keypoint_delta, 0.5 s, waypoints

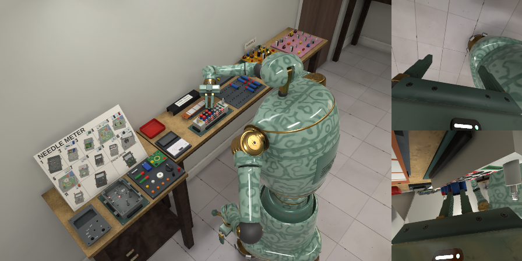R -5 1103 1250, -7 43 -90, 100 0 -8, 17. L 69 1486 714, 0 100 0, 70 0 71, 110. Base. Camera 1983, -5 71 70, 100 7 0

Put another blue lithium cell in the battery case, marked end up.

R501490500484500502514500499
